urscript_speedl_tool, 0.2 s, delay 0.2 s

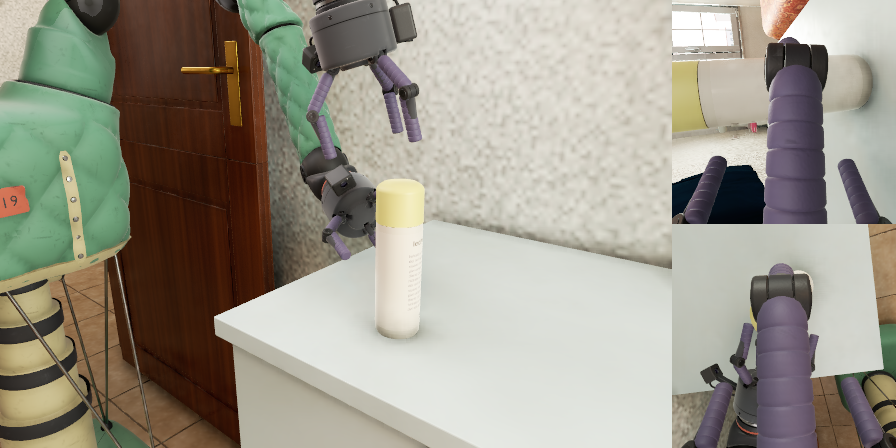R 49 90 578, 26 97 -3, -43 9 -90, 102. L 64 233 625, 35 26 -90, -54 84 3, 102. Camera 319, 0 30 95, 100 1 0

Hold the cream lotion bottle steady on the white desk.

speedl(in_tool([0.001, -0.002, -0.009, 0.00, 0.00, 0.00]), a=5) # right
rq_move(0) # right
speedl(in_tool([0.004, -0.002, -0.008, 0.00, 0.00, 0.00]), a=5) # left
rq_move(0) # left
